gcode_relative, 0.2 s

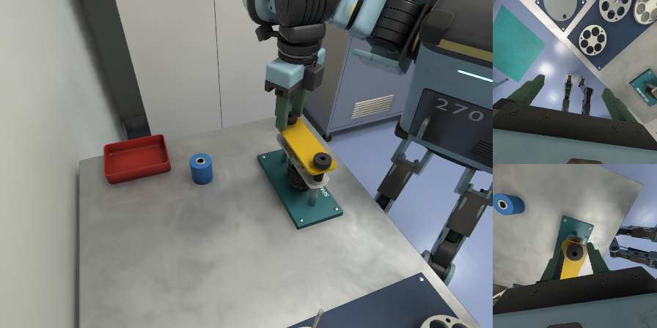R 406 -296 132, 0 0 -100, -100 -1 0, 44. L 483 130 216, 0 0 -100, 0 -100 0, 110. Base. Camera 837 -53 491, -55 -44 -71, -63 77 1

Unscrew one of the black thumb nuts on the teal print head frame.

T1 G91 G1 X0.0 Y0.0 Z0.0 A0.0 B0.0 C0.0 S4.0
